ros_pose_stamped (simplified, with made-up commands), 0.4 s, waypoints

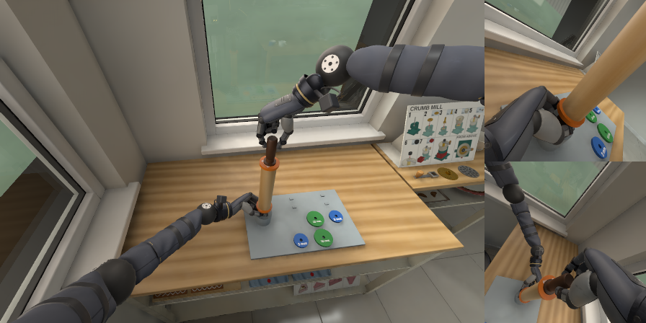R 534 -99 392, 0 0 -100, 20 98 -1, 12, tips 16 27 124, 16 63 125, 7 45 62, -10 43 56, -22 42 51. L 528 -109 75, -33 -89 -32, -94 35 -1, 5, tips 17 -33 124, 16 -59 125, 7 -45 63, -10 -43 56, -22 -42 51. Base. Camera 132 -4 726, 71 -3 -70, -5 -100 0
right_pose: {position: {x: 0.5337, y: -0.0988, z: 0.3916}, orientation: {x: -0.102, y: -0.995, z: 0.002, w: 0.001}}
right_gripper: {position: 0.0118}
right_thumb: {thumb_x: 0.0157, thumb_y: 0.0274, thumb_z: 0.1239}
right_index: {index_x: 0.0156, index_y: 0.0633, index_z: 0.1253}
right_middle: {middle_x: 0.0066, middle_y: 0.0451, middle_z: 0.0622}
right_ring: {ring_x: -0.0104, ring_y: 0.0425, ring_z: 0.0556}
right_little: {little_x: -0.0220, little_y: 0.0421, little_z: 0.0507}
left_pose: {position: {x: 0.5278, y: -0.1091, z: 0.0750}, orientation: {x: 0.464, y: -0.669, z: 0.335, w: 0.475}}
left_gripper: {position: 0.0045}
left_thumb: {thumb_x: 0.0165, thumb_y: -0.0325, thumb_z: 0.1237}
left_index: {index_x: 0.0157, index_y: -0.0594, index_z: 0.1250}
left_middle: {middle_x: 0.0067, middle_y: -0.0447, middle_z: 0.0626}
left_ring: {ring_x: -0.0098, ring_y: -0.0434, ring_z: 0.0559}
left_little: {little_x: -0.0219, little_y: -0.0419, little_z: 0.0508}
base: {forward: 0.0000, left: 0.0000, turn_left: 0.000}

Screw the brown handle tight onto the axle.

right_pose: {position: {x: 0.5340, y: -0.0989, z: 0.3915}, orientation: {x: -0.102, y: -0.995, z: 0.001, w: 0.001}}
right_gripper: {position: 0.0128}
right_thumb: {thumb_x: 0.0157, thumb_y: 0.0258, thumb_z: 0.1239}
right_index: {index_x: 0.0153, index_y: 0.0654, index_z: 0.1255}
right_ring: {ring_x: -0.0106, ring_y: 0.0428, ring_z: 0.0553}
right_little: {little_x: -0.0216, little_y: 0.0421, little_z: 0.0508}
left_pose: {position: {x: 0.5279, y: -0.1091, z: 0.0744}, orientation: {x: 0.464, y: -0.668, z: 0.335, w: 0.476}}
left_gripper: {position: 0.0000}
left_thumb: {thumb_x: 0.0196, thumb_y: -0.0729, thumb_z: 0.1020}
left_index: {index_x: 0.0229, index_y: -0.0233, index_z: 0.1040}
left_middle: {middle_x: 0.0067, middle_y: -0.0447, middle_z: 0.0636}
left_ring: {ring_x: -0.0100, ring_y: -0.0429, ring_z: 0.0567}
left_little: {little_x: -0.0209, little_y: -0.0419, little_z: 0.0518}
